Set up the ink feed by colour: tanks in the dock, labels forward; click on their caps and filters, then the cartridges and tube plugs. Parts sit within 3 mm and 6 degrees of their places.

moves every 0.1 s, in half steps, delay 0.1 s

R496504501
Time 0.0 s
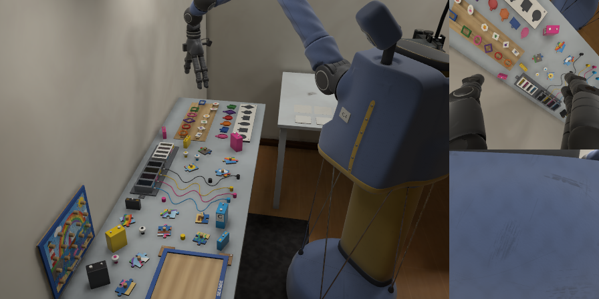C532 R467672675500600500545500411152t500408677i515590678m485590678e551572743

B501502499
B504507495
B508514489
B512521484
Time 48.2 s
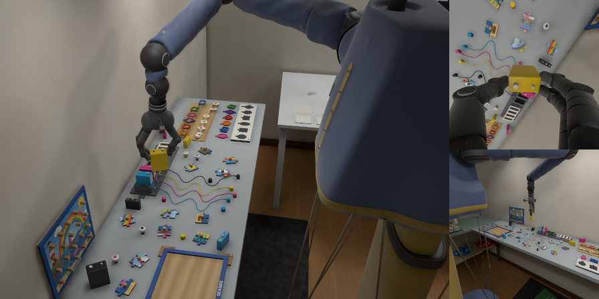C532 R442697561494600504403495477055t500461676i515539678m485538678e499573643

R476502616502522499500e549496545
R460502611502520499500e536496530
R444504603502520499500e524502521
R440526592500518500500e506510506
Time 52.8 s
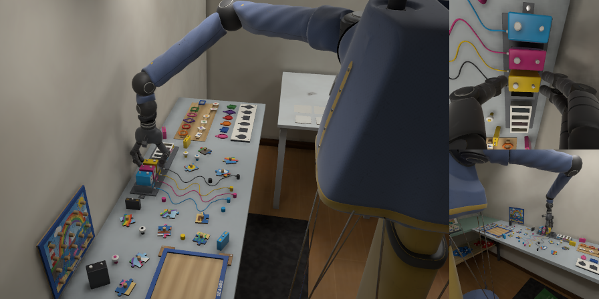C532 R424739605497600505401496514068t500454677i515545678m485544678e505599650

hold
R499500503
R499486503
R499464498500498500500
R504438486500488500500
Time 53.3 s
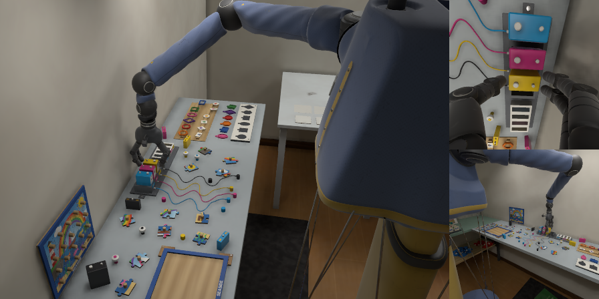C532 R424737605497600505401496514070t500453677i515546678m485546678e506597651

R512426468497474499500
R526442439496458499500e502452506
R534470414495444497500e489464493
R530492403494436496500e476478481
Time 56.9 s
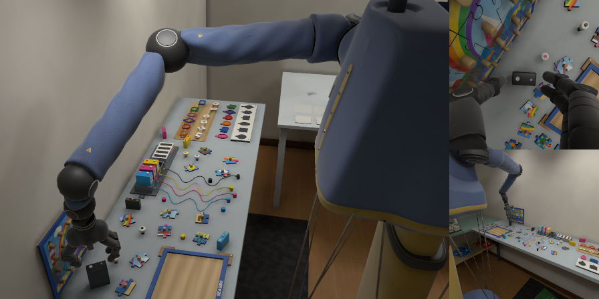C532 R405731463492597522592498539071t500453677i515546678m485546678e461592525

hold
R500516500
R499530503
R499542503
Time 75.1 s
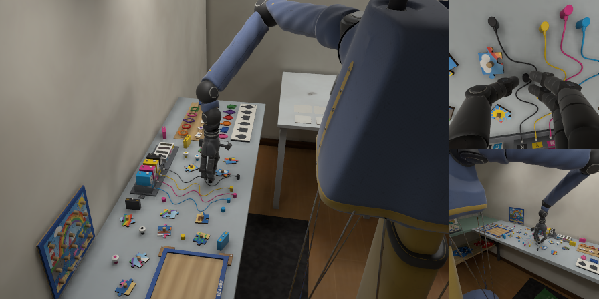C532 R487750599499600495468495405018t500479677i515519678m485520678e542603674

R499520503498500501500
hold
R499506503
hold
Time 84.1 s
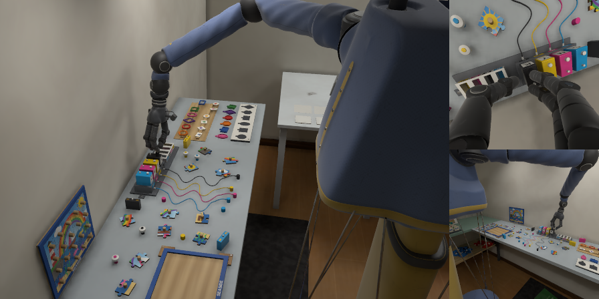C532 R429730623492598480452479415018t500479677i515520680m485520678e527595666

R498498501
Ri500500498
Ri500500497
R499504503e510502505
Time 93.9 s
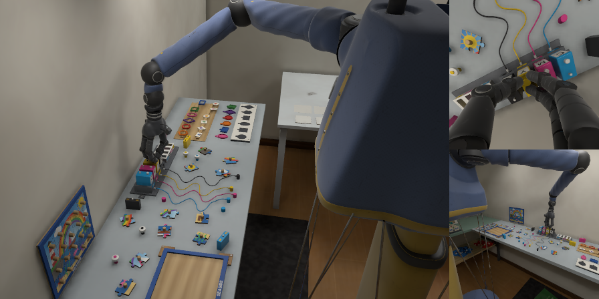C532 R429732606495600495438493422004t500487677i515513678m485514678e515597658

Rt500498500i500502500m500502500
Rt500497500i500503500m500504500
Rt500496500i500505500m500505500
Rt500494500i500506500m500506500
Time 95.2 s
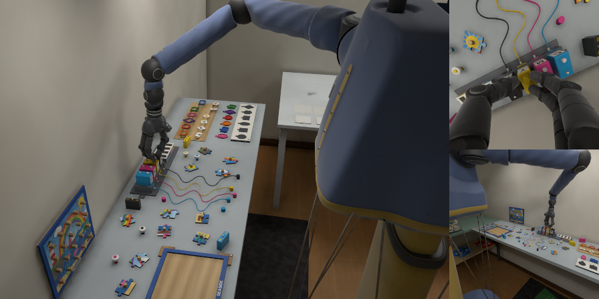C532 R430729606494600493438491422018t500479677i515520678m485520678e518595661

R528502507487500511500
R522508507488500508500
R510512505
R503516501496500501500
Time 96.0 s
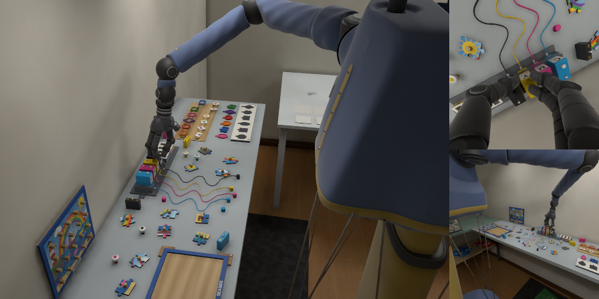C532 R435730606487598485439480423018t500479677i515520678m485519677e529598667

R504532505m500500502
R506536506
R508538506m500500503
R508538506m500500504
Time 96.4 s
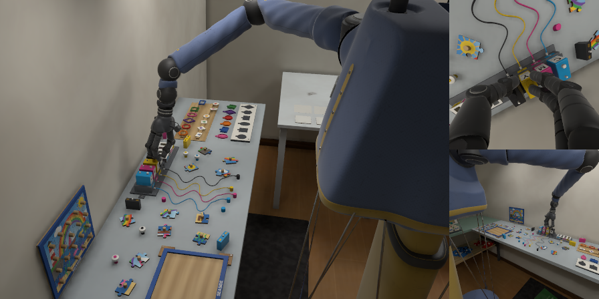C532 R435731606485598484440478423019t500479677i515520678m485520676e530599668

R506536504m500499504
R504524505
R501510504m500499505
R499500503e490484495
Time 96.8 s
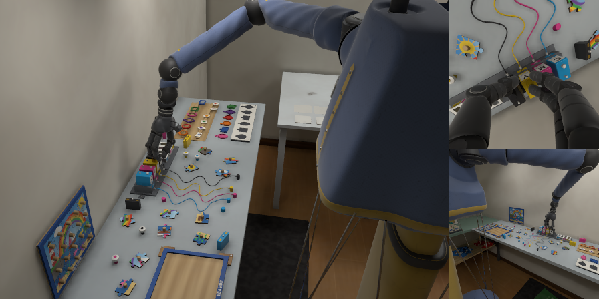C532 R435730606485597484440478423019t500479677i515520678m485521677e530599668

R496492501m500499503
R498494501
R498496501m500500499
Rm500500498
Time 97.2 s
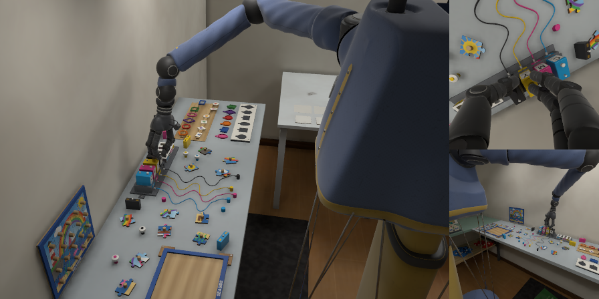C532 R435729606487598484439480423018t500479677i515520678m485520681e529597668

Rm500500498
R498504501m500500498
R499494496
R501486485500498500500
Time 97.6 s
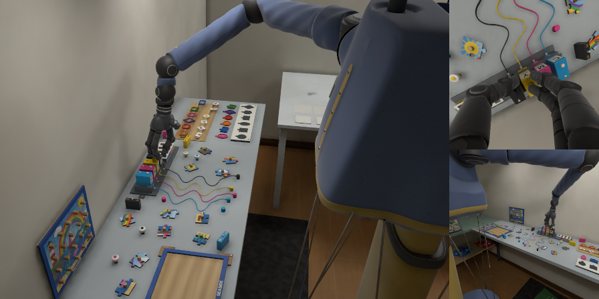C532 R435728606487598485439480423018t500479677i515520678m485519679e529596668

R506496456504490499500
R512516424505478496500e455498473
R514532404506468494500e435500457
R515538402508462493500e425504447
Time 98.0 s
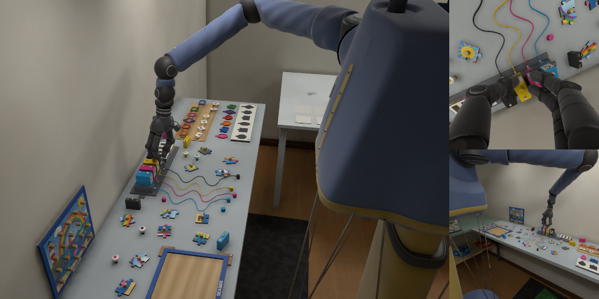C532 R436727597489598486445482418018t500479677i515520678m485519678e524596665

R514540404509458495500e423508442
R518554409511458494500e424518437
R513556420509464495500e428516436
R510562431508470497500
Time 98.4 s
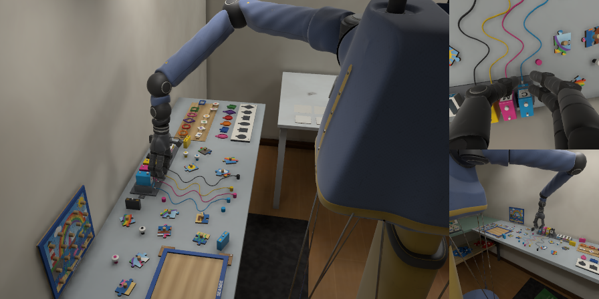C532 R441737574498600491474491404018t500479677i515520678m485519678e504599649

R507558459504482499500
R504542482502492499500
R501524497500498500500
hold
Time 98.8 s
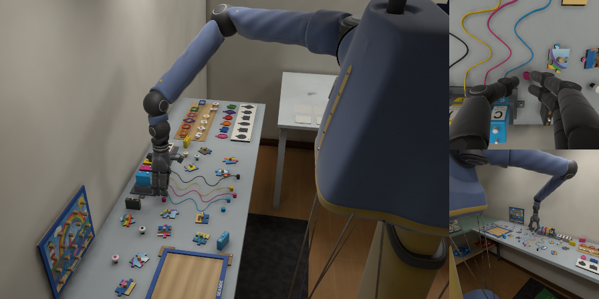C532 R442747566500600494485494401018t500479677i515520678m485519678e499604643

hold
hold
R496504501500478500500
R494506502500458500500
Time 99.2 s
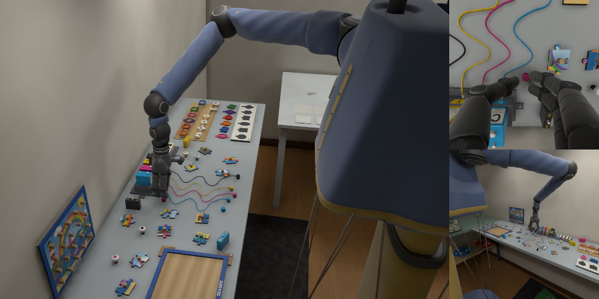C532 R442747566500600494486494401018t500479677i515520678m485519678e499604643

R495510504500452500500e485482486
R497514503500458500500e484488484
R496520501500474500500e487496486
R499528503
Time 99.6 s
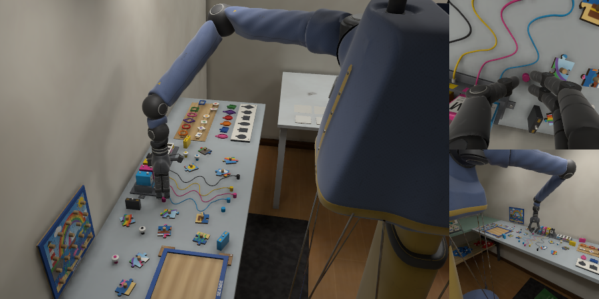C532 R442749566501600494518494402018t500479677i515520678m485519678e496603641

R499526503
R499520503
hold
hold
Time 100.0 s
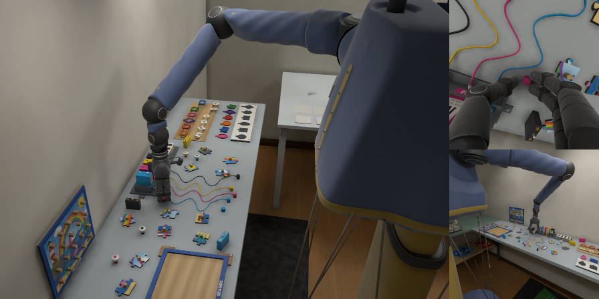C532 R442753567501600495520494402018t500479677i515520678m485519678e496605640

hold
Rt500506500i500495500m500496500
hold
Ri500495500m500496500
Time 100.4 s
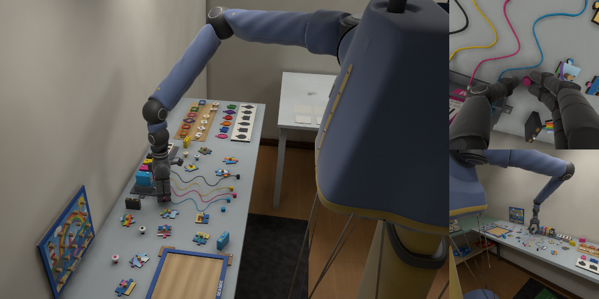C532 R442753566501600495520494402011t500483677i515517678m485517678e496605640

Rt500506500i500495500m500496500
Rt500506500i500495500m500496500
Rt500501500i500495500m500501500
Rt500499499i500494500
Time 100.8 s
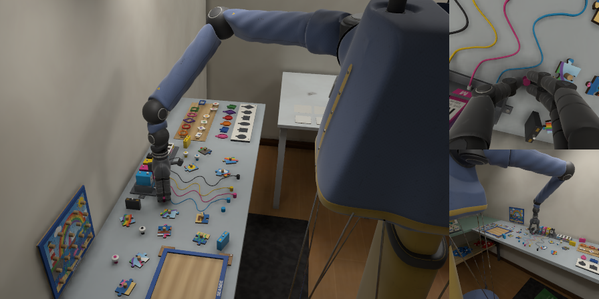C532 R442753566501600495520494402005t500487678i515513679m485515679e496605640

Rt500503498i500498499m500498499
Rt500507498i500497498m500496499
Rt500508498i500497498m500495499
R498498501i500496498
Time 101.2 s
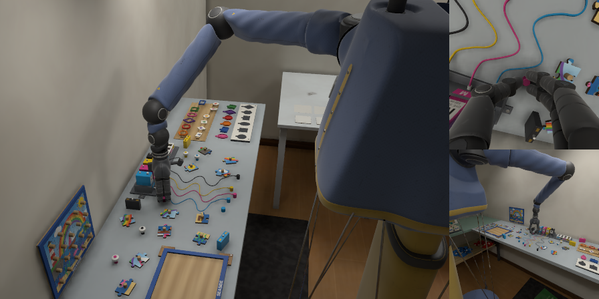C532 R442753566501600495520494402004t500487677i515512678m485515678e496605640

R498486501
R496464506500508500500i500495498
R494442513499526498500m500495498
R489430523499542498500e522460528
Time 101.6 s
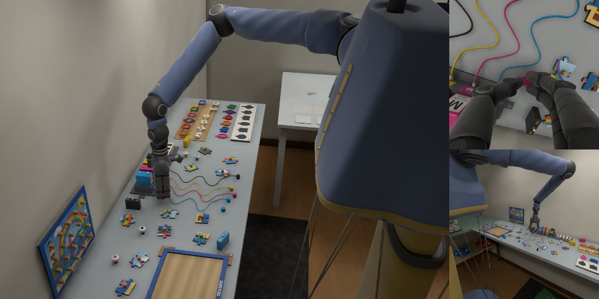C532 R441745567501600494512494401004t500488677i515512678m485515678e498601643

R484434533500556500500e525462530
R478446541500562500500t500506497m500494498
R472458549499564498500t500507497
R469468557499564498500i500494498
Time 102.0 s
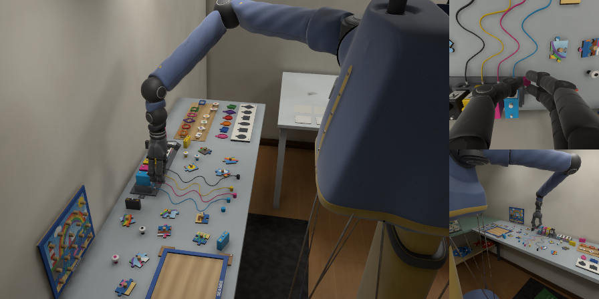C532 R437733575498600494469494405003t500488677i515512678m485515678e504596649

R468478562499564498500e522492520
R467484564500560500500e518492517
R464486567500556500500i500495498
R470494561500542500500
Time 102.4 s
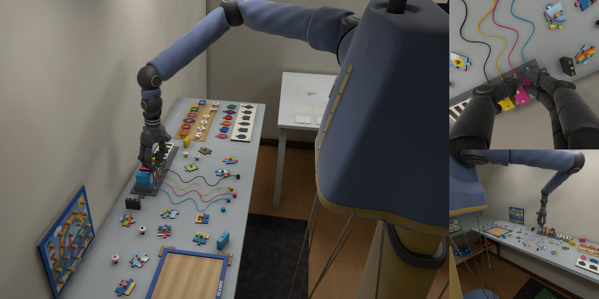C532 R430728588497600495431494428003t500488677i515512678m485515678e508596653

R479506543500520500500
R489510523
R492508509
hold
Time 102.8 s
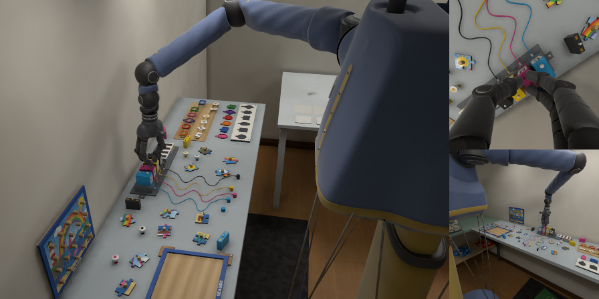C532 R428728594497600495425494434003t500488677i515512678m485515678e509597654

hold
hold
R501508502501500502500
R501512502
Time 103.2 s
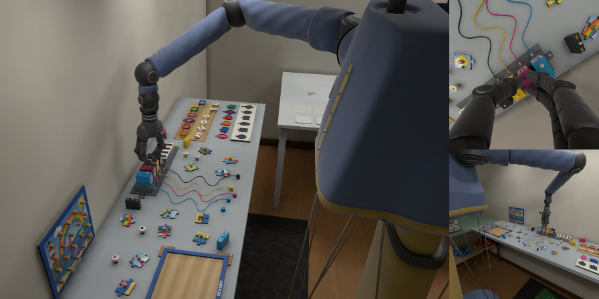C532 R428728594496600496425494434003t500488677i515512678m485515678e510597654

R501518502
R496522501
R496522501
R499516503
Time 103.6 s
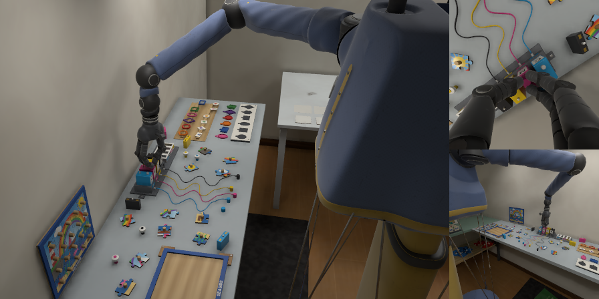C532 R428731594496600496425494434003t500488677i515512678m485515678e509598654

hold
hold
hold
Rt500504499i500498499m500497499
Rt500499500i500499500m500499500
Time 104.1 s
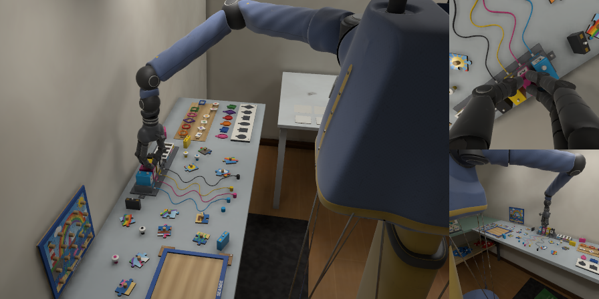C532 R428732594496600496425494434003t500488677i515512678m485515678e509599654

Rt500498500i500501500m500502500
Rt500497500i500503500m500503500
Rt500496500i500504500m500504500
Rt500493500i500507500m500507500
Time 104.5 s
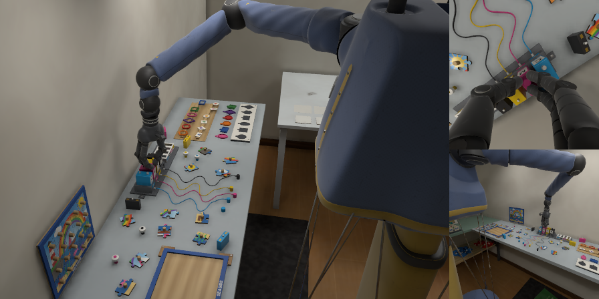C532 R428732594496600496425494434009t500484677i515514678m485518678e509599654

Ri500507500m500506500
Ri500504500m500503500
Ri500501500m500498500
hold
R498498501
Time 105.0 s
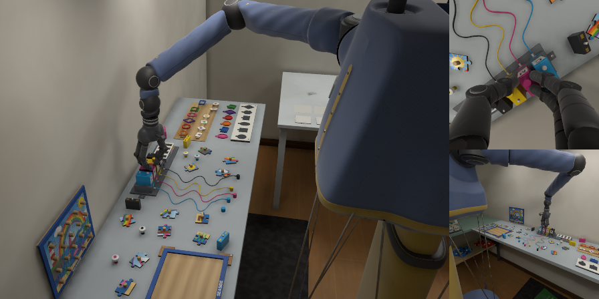C532 R428733594496600496425494434020t500479677i515520678m485522678e509599654

R498488501
R501484502497500503500
R506486504494500506500e527486523
R515492506491500511500
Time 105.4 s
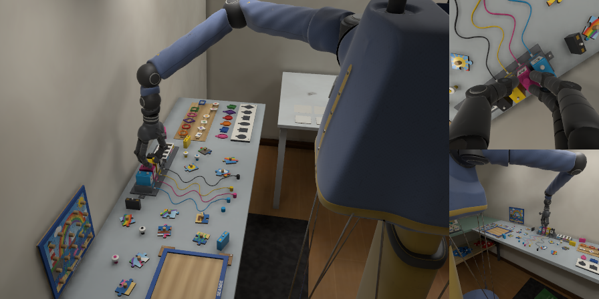C532 R428729594493600494425491434019t500479677i515520678m485520678e512597656

R524498502490500514500
R527506504489500512500
R516510503492500507500
R505514503
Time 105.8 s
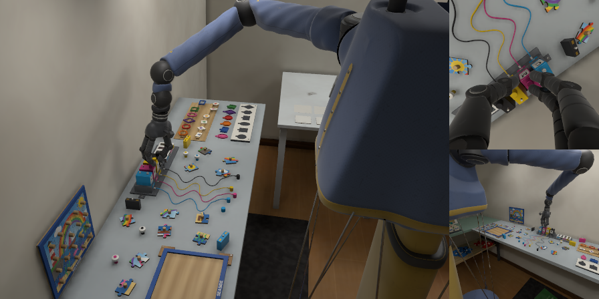C532 R433729594485598488426481435019t500479677i515520678m485520678e522599663

R500518500498500501500
R501520502
R504520505
R504524505
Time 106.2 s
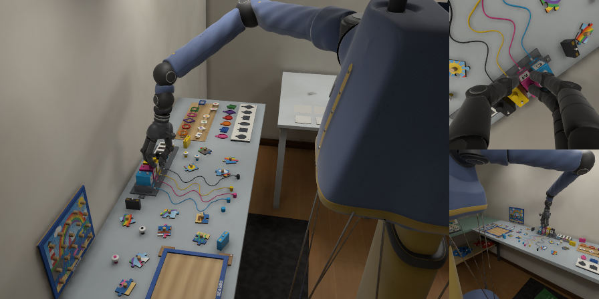C532 R433730594484598487427480435019t500479677i515520678m485520677e523600664

R504528505
R506532504
R508538506
R508540506m500499503
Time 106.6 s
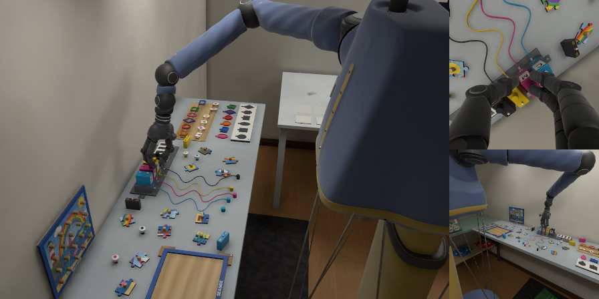C532 R433731594482598487427478435019t500479677i515520678m485520676e524600664

Rm500499504
R506530506m500498505
R502516506e487490494
R499504504m500498505
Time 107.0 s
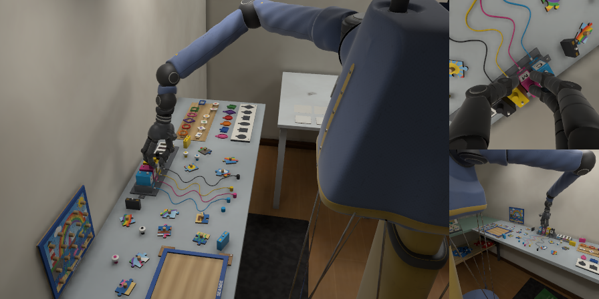C532 R433730594482597486427477435019t500479677i515520678m485520677e525600665

R499496503
R499492503
hold
Rm500500499
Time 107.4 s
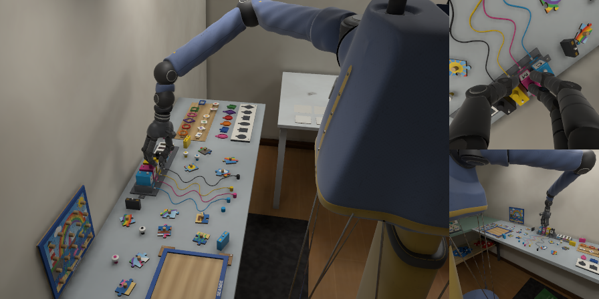C532 R433729594484598487427480435018t500479677i515520678m485519681e524599664

Rm500500498
Rm500501498
R500498500
R507488496m500501499
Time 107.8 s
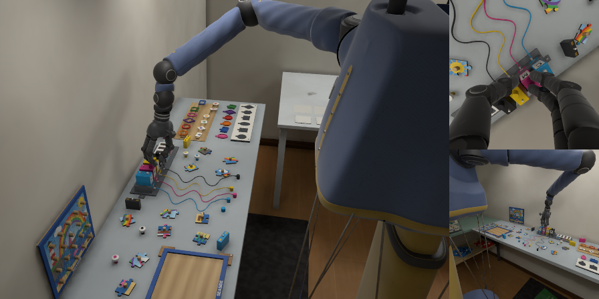C532 R433728594485598487426480435018t500479677i515520678m485519679e523598664

R528486484
R559496467501500497500e513492508
R581508451503500497500e511496507
R589516444503500495500e508504506
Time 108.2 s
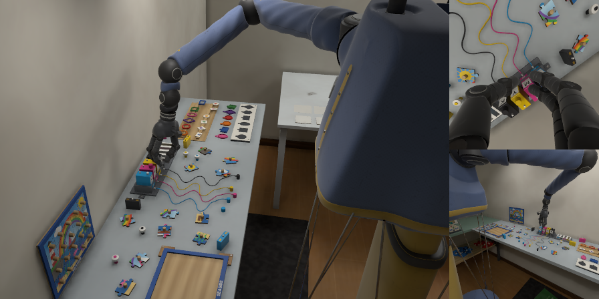C532 R442726589486598488426481435019t500479677i515520678m485520678e526597666

R591522446503500495500e502510499
R589522446503500495500e497508497
R589524444503500495500
R591526444504500492500
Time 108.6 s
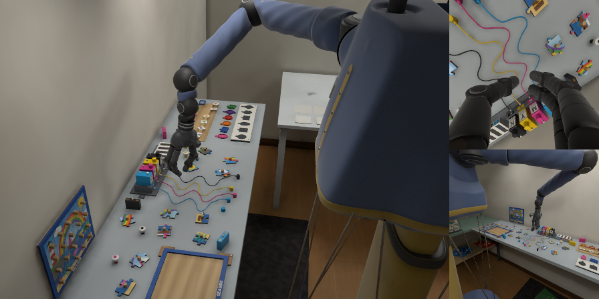C532 R464730575489599491425486435019t500479677i515520678m485520678e526600666

R591526446504500492500
R589524446502500493500e475516481
R589526446502500493500
R588530447503498495500
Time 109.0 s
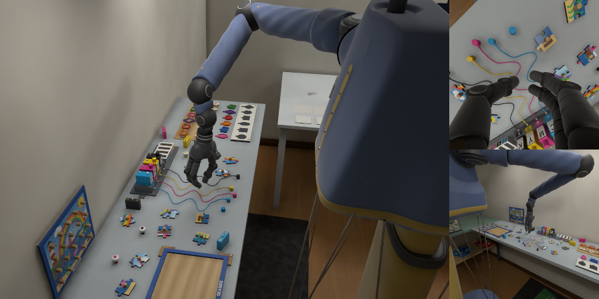C532 R481734565492599493425490435019t500479677i515520678m485520678e523604664

R586540450503498495500
R578548455503500495500e460542463
R559552463e463538466
R533546480501500497500e476534474
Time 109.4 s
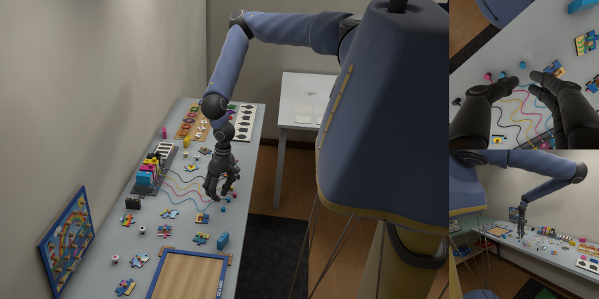C532 R500744553495600496425494434019t500479677i515520678m485520678e515613656

R515532493
R503516501
hold
hold
